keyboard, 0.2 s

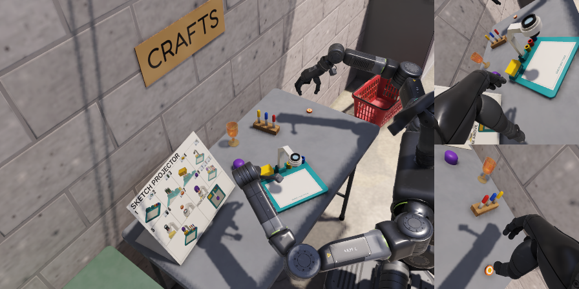R 314 1111 1417, 0 100 0, -99 0 12, 55, tips 15 12 124, 24 82 125, 6 82 125, -10 40 66, -21 39 60. L 29 1104 863, 0 100 0, -16 0 -99, 96, tips 15 12 123, 21 -106 124, 4 -106 125, -13 -107 122, -28 -104 102. Base. Camera 1277, -7 70 71, 99 10 0

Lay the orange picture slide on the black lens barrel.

R> d10 f39 w19 q1
